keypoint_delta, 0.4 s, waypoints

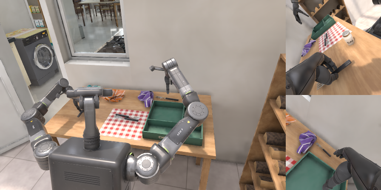R 125 633 1080, 0 100 0, 21 0 98, 96, tips 15 -12 123, 21 106 124, 4 106 125, -13 107 122, -28 104 102. L -477 799 1112, 0 100 0, -98 0 18, 10, tips 15 -33 125, 21 -58 126, 4 -58 125, -12 -53 121, -28 -54 109. Base. Camera 1605, -3 53 85, 100 6 0

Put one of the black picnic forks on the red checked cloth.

R500500500t500500500i500500500m500500500r500500500l500500500 L533480495509501497490501502t501488496i499507498m501503498r500500500l500500500
